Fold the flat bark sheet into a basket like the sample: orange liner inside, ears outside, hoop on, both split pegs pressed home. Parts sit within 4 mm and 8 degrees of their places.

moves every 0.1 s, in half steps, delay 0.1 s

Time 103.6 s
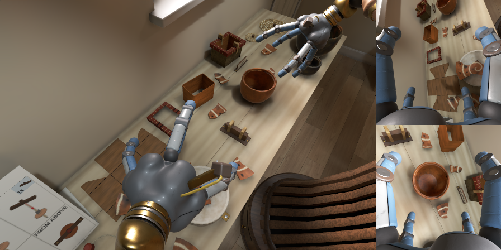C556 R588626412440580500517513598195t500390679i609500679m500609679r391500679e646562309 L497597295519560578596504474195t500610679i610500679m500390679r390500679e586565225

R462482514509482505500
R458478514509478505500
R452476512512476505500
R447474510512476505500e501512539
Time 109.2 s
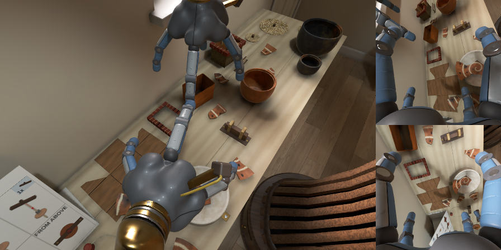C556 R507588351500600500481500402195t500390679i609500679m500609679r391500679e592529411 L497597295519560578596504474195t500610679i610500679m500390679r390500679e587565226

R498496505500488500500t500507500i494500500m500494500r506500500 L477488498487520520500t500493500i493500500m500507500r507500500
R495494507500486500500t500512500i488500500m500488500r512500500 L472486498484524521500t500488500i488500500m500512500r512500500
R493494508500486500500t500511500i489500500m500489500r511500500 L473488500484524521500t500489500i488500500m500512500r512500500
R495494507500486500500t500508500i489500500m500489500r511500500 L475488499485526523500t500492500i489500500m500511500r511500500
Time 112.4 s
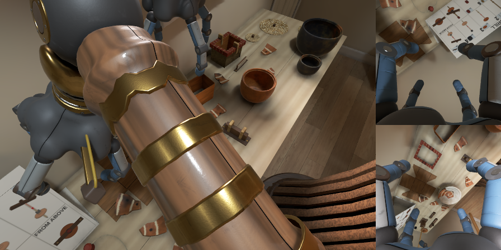C556 R494581362500600500562500421160t500410679i590500679m500589679r411500679e583512419 L447582289450586499464479409120t500570679i570500679m500430679r430500679e547539210

R495494504500486500500 L476490496485524523500e492486479
R495494504500488500500 L476490496485524523500
R496494506501488502500 L478492495486524522500
R496494506501486502500 L479492497486524522500
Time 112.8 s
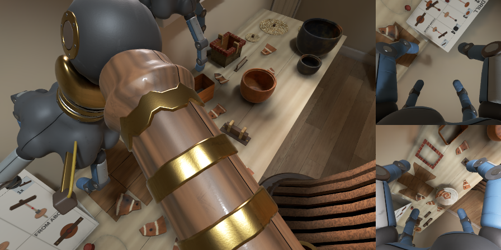C556 R492580364500600500569500428160t500410679i590500679m500589679r411500679e582510419 L441580289436577500454461420120t500570679i570500679m500430679r430500679e547537205

R496494506500488500500 L480490496487522520500
R498496505500492500500 L488492497492516515500
R499498503500494500500 L492496497494510510500
L497498499
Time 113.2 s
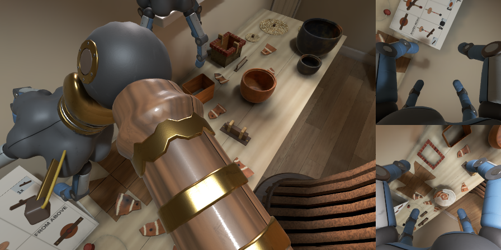C556 R491579365500600500575500434160t500410679i590500679m500589679r411500679e581508419 L436578288427568504449449431120t500570679i570500679m500430679r430500679e548536200

R503498501
hold
L503496501501500502500
hold
hold
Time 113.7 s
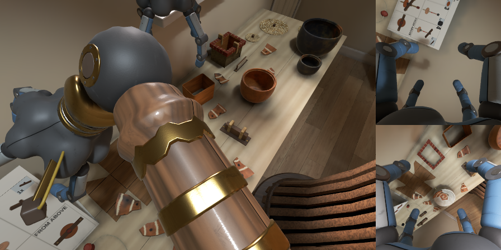C556 R491579365500600500576500435160t500410679i590500679m500589679r411500679e581508419 L435578288426567504449447432120t500570679i570500679m500430679r430500679e548535199

hold
hold
L504498500
L506496499
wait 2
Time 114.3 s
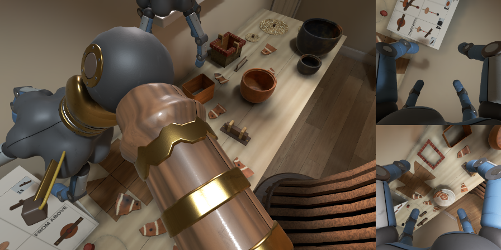C556 R491579365500600500576500435160t500410679i590500679m500589679r411500679e581508419 L436577288426567504449447432120t500570679i570500679m500430679r430500679e548536199

hold
R503500501 L503500501
R503506501e495504498 L503506501e492502506
R503514501e495512498 L503514501e491512504
R502522499e496524495 L502522499e494522505
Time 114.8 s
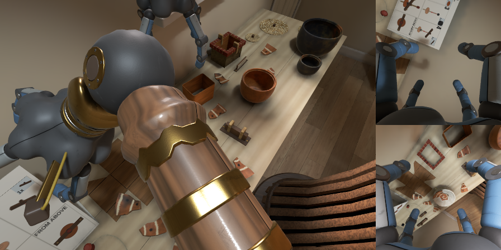C556 R491581365500600500576500435160t500410679i590500679m500589679r411500679e581508419 L436579288426567504449447432120t500570679i570500679m500430679r430500679e548536199

R502530499e496532495 L502530499e494530505
R504538498e496538495 L504538498e494536505
R504544500e497542495 L504544500e496540506
R503546501e497544495 L503546501e497540508
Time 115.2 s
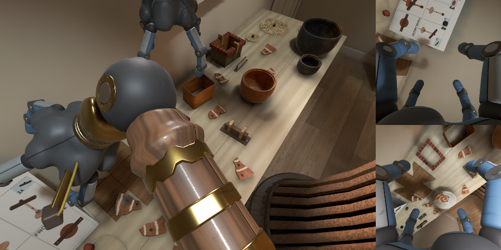C556 R491589365500600500576500435160t500410679i590500679m500589679r411500679e581515419 L436587288426567504449447432120t500570679i570500679m500430679r430500679e548543199

R503544501e497542495 L503544501e497540508
R503540501e496540495 L503538501e495538507
R503538501e496538495 L504536500e494538505
R502538499e496540495 L504538500e494538505
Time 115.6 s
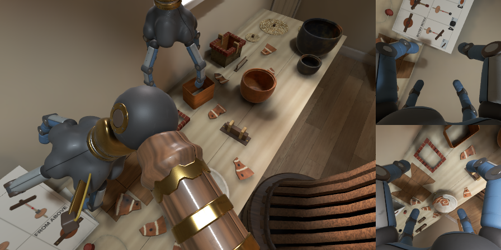C556 R491599365500600500576500435160t500410679i590500679m500589679r411500679e581525419 L436597288426567504449447432120t500570679i570500679m500430679r430500679e548552199

R504538498e496540495 L502538499e494538505
R504540500e496542495 L502540499e495538507
R503538501e496540497 L503538501e495538507
R503540501e496540495 L503538501e495538507
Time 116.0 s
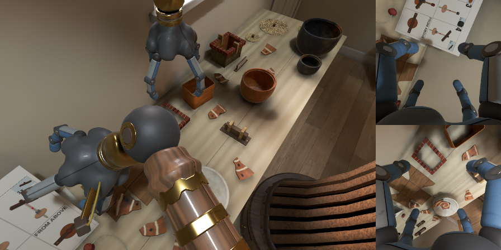C556 R491608365500600500576500435160t500410679i590500679m500589679r411500679e581534419 L436606288426567504449447432120t500570679i570500679m500430679r430500679e548561199

R503538501e496538495 L503536501e494538505
R502536499e496538495 L503536501e494538505
R502538499e496540495 L502538499e494538505
R503540501e496540495 L504538498e494538505
